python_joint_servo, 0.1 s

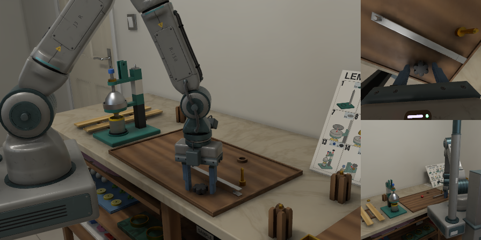R joints 10 32 -8 129 13 20 -73, 430 -110 26, 0 0 -100, 70 -71 0, 55. Torso joints 576. Camera 77 -929 486, 34 89 -30, 93 -37 -6
arm.servo_j([0.172, 0.566, -0.135, 2.243, 0.222, 0.343, -1.274])
arm.gripper.move(0.055)
torso.move(0.576)

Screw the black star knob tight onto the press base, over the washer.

arm.servo_j([0.171, 0.567, -0.135, 2.242, 0.222, 0.344, -1.273])
arm.gripper.move(0.031)
